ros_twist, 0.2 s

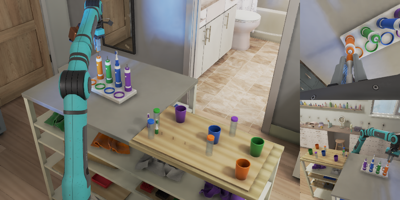R 759 388 1093, -1 0 -100, -39 -92 0, 14. Base. Camera -548 -732 1856, 72 43 -55, 51 -86 -1

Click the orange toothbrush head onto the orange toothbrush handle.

twist: {linear: {x: 0.001, y: 0.005, z: -0.027}, angular: {x: 0.00, y: 0.00, z: 0.00}}
gripper: {position: 0.007}
cmd_vel: {linear: {x: 0.000, y: 0.000}, angular: {z: 0.00}}
